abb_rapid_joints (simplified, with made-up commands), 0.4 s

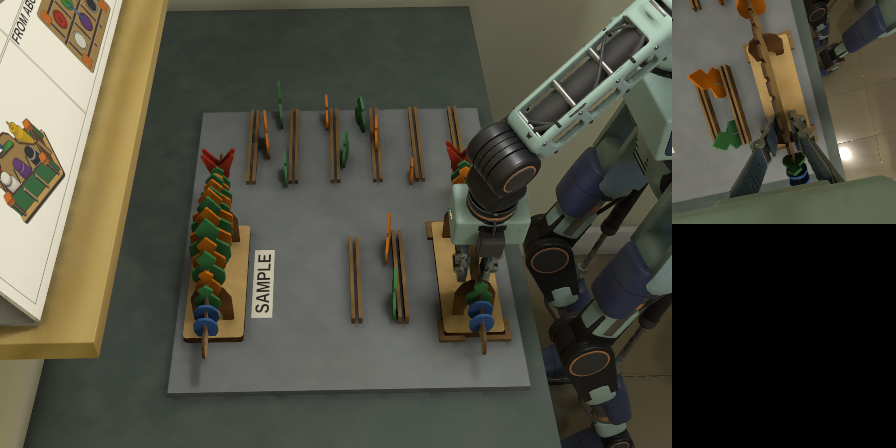R joints -73 51 -41 98 27 53 119, 395 293 94, -2 -24 -97, -100 9 0, 20. Torso joints 403. Base. Camera 672 1150 1097, -6 -69 -72, -99 10 -1
MoveAbsJ [-73.3,51.4,-40.8,97.8,26.7,53.3,118.5], v10, fine, tool0;
g_MoveTo 20.0;
Set_torso [403.1];
Set_base [0.0,0.0,0.0];

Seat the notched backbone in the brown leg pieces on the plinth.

MoveAbsJ [-73.6,50.5,-41.3,97.8,26.2,54.3,118.8], v10, fine, tool0;
